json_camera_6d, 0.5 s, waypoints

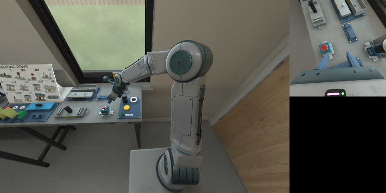R -233 15 682, -51 48 71, 25 -71 66, 57. Base. Camera 1420, 0 -69 -73
{"arm": {"position": [-0.233, 0.015, 0.682], "rotation": [-0.821, -0.513, -0.250, 0.247, -0.714, 0.655], "gripper": 0.057}, "base": [0.000, 0.000, 0.000]}

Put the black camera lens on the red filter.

{"arm": {"position": [-0.162, -0.029, 0.725], "rotation": [-0.968, -0.190, 0.162, 0.250, -0.715, 0.653], "gripper": 0.057}, "base": [0.000, 0.000, 0.000]}
